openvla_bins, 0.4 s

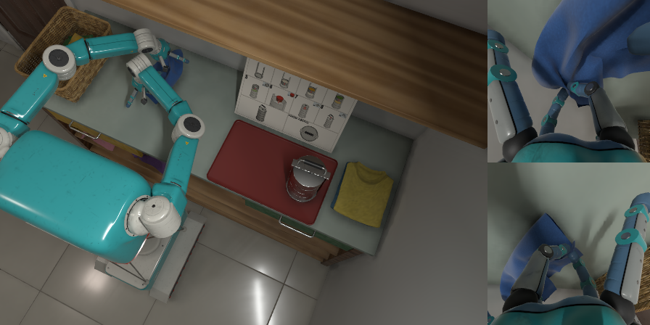R -394 -291 1458, -18 18 97, -77 -64 -2, 0, tips 0 -6 122, 95 0 109, 0 7 122, -95 0 109. L -316 -448 1510, 18 -7 98, -36 92 13, 0, tips 0 6 122, 96 0 108, 0 -8 122, -96 0 109. Base. Camera 1330, 0 -34 -94

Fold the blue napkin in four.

126 126 130 130 126 133 0 128 128 128 128 128 128 128 128 128 128 128 128 128 128 128 128 128 128 0 128 128 128 128 128 128 128 128 128 128 128 128 128 128 128
